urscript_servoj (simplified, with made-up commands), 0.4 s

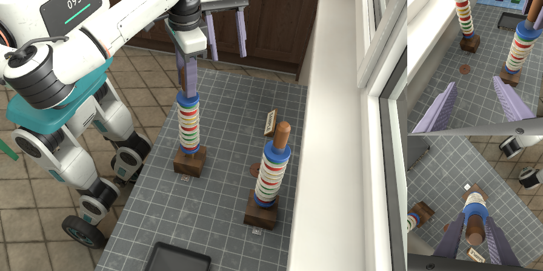R joints 105 15 -82 80 -78 104 -159, 472 -42 326, 0 0 -100, -73 68 0, 38. L joints 67 54 -48 115 -94 76 2, 506 143 301, 40 -51 -76, -79 -61 0, 68. Torso joints 344. Base. Camera 763 -587 870, -27 59 -76, 91 42 0
right: servoj([1.8242, 0.2651, -1.4248, 1.4022, -1.3583, 1.8162, -2.7804])
right: rq_move(179)
left: servoj([1.1768, 0.9500, -0.8420, 2.0027, -1.6482, 1.3233, 0.0375])
left: rq_move(120)
set_torso([0.344])
set_base([0.000, 0.000, 0.0000])

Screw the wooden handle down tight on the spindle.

right: servoj([1.8242, 0.2654, -1.4248, 1.4021, -1.3583, 1.8163, -2.7820])
right: rq_move(207)
set_base([0.000, 0.000, 0.0002])
